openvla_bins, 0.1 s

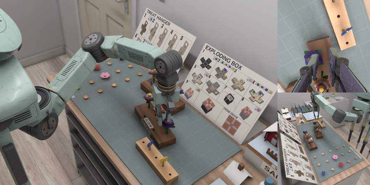R 92 93 1126, -1 76 65, -98 11 -14, 19. Base. Camera 955, 1 -76 -65

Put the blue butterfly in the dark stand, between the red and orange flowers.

125 132 126 128 138 138 41 128 128 128
